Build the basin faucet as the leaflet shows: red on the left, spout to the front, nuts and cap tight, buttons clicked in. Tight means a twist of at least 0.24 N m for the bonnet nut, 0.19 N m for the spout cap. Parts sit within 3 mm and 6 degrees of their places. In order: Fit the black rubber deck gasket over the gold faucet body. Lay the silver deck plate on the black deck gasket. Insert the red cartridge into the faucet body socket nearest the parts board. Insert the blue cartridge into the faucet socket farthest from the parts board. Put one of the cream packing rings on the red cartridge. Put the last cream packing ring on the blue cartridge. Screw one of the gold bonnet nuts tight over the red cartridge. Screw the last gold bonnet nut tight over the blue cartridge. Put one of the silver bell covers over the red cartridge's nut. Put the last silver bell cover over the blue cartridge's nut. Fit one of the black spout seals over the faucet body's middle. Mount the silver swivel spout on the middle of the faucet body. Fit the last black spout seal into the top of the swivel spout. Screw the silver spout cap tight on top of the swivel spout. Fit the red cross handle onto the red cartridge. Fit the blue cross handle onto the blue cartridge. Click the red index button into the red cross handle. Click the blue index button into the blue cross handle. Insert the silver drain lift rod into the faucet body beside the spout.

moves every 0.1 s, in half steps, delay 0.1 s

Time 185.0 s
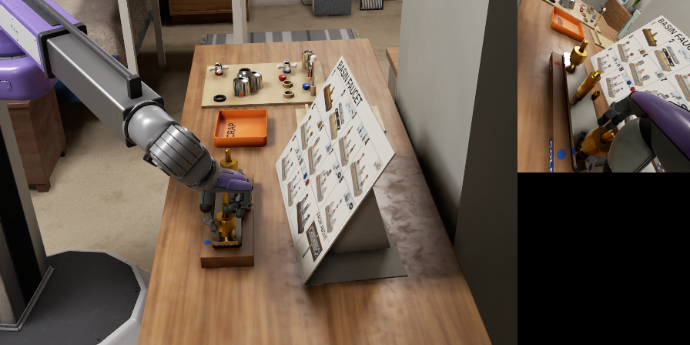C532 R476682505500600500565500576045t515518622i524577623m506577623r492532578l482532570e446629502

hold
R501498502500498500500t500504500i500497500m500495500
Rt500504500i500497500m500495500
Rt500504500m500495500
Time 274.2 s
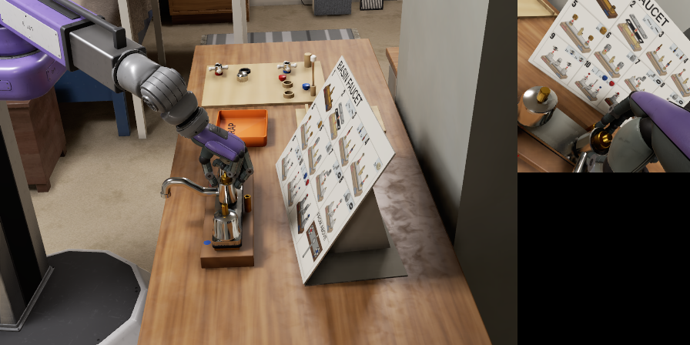C532 R477678531496600497600504501033t516521622i524569623m506569623r492528564l483531556e434624546

R500450500498498501500m500501500r501500500
R498442501t500496500i500505500m500505500r500500501l500500501
R498450501t500494500i500508500m500508500r500501505l500500502
R498470501t499496500m500507500r499501505l499500506
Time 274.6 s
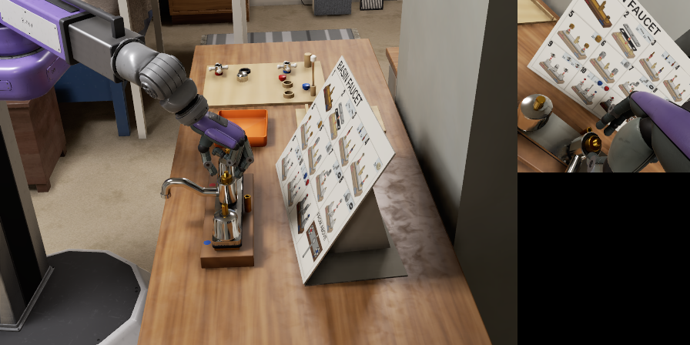C532 R477670531495600496600505501036t516520622i524571623m506571623r493528565l483531557e434618546

Rr499503507l500501510
Rr499502508l500501507
Rt500501500r500501507l500501504
Rl500500505
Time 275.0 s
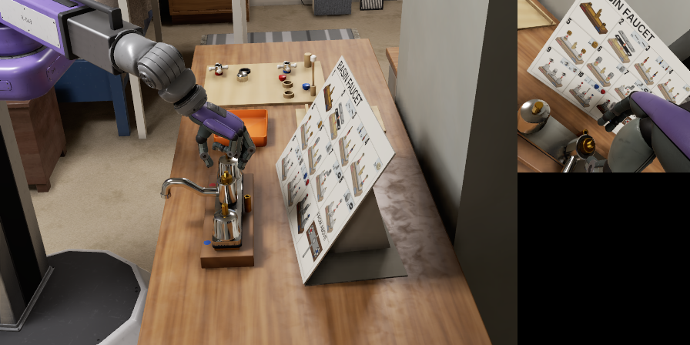C532 R477667531495600496600505501047t515516622i524578623m506578623r491531574l482532565e434615546

Rt500500501i500501500l500500504
Rt500494502i498508500m499491497
Rt500484501i496517498m499475487
Rt500478500i495521496m499468478
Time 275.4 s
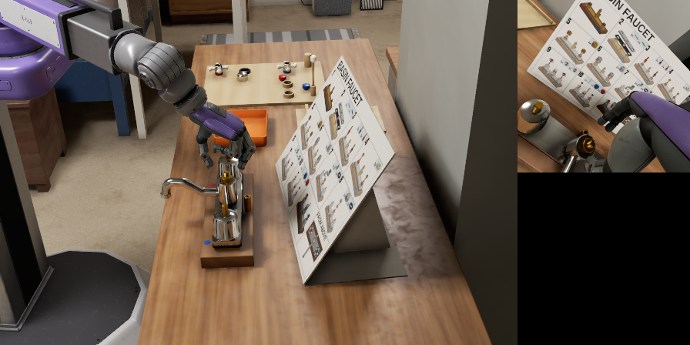C532 R477667531495600496600505501048t515515623i523580623m506576622r492531578l482532569e434615546

Rt500480499i494517496m501471470l500501501
Rm501483477
hold
Rm500497495l500500501
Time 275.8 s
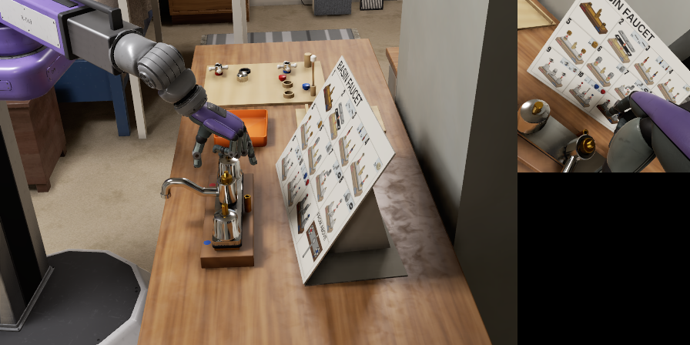C532 R477667531495600496600505501064t515492623i516603619m506539592r492531578l482532570e434615546

Rm500499498
R501494510500496500500t500504500i499497501
R500486531501490502500t500507500i499494502
R500486560501478502500t500510500i500491503
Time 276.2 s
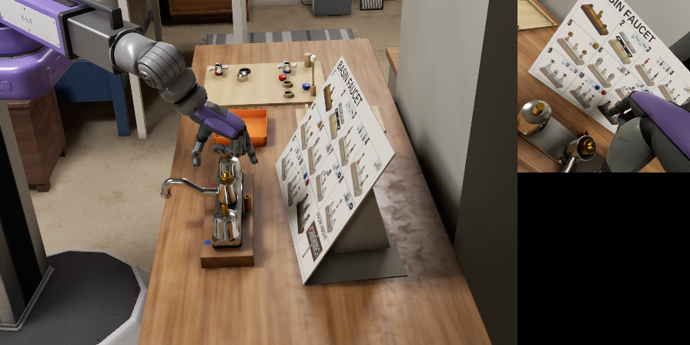C532 R477666532495600496600505503062t515492622i515602619m506536587r492531578l482532570e434614547

R500498589501466502500t500510499i500490502
R501510606501458502500t500509497i500490498
R501514614503456503500t500510490i500490491
R501514614503456503500t500510486i500490486
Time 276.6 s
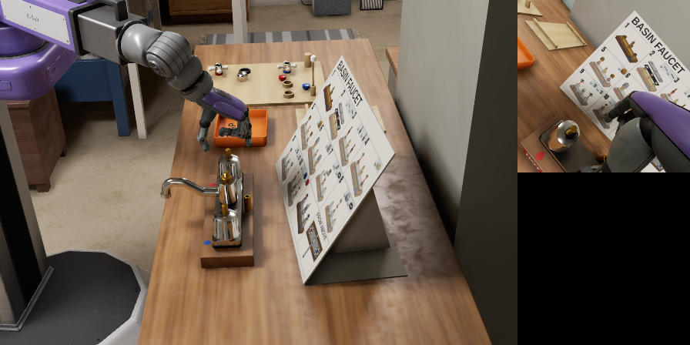C532 R477666550495600495596507527043t515505620i515589620m506536587r492531578l482532570e435614556

R502514616503456503500t501509488i501490487
R501514614501456504500i501497493
R502516616501456504500t500504498i500499498
R501516614503456503500t500505499i501496498m500499499r500500498l501500499
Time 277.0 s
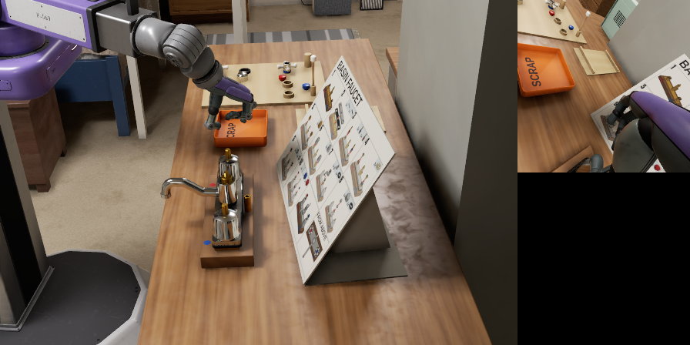C532 R478669573494600493584509554027t516516607i516579606m506536587r492531578l482532570e438616570

R502516616503454503500t500501500i500499499m500499500r500501500l500500501
R501514614503456503500t500502499i500498499l500500501
R501514614504456505500t500500499i500501500m500501500
R501514614504456505500m500501500
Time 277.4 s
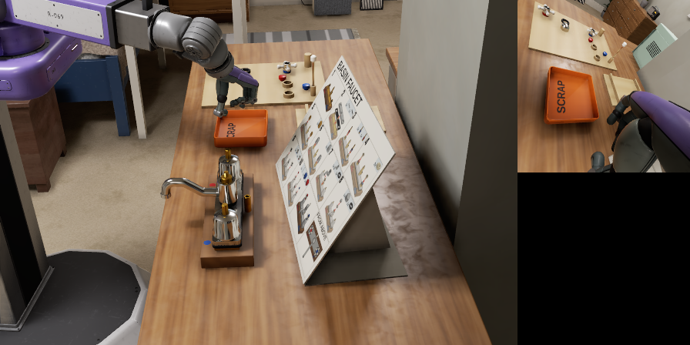C532 R478673596494599492563510577023t516519606i516577605m506536587r492532578l482532571e443618585

R501516614504456505500
R502516616504456505500
R502516616504456505500
R503514613504456505500
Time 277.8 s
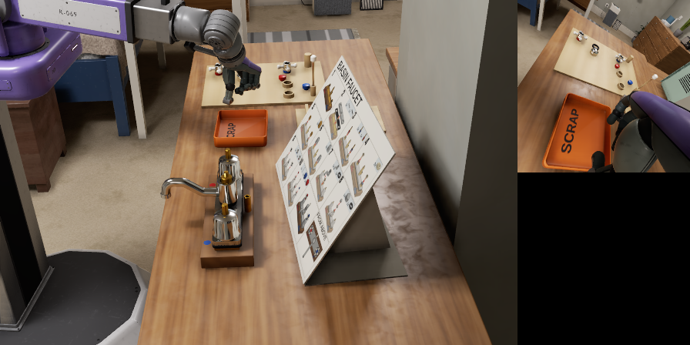C532 R478676619492599491536511593023t516519606i516578605m506536587r492532578l482532571e451621602

R501514614504454505500
R501514612504456505500
R501514614504456505500
R502516616504456505500
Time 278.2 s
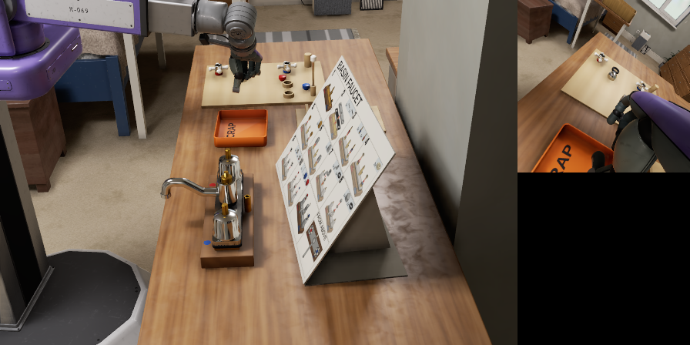C532 R479679642492599489505511599023t516519606i516578605m506536587r492532578l482532571e459623620

R503516613504456505500
R503514613504458505500
R503514613504458505500
R501514614504456507500
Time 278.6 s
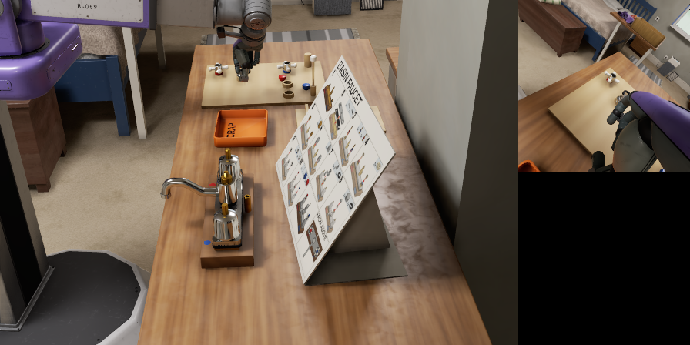C532 R479682665492599488475510596023t516519606i516578605m506536587r492532578l482532571e468627641

R501514612504456507500
R501514614504456507500
R501514614504456507500
R503514613504456507500
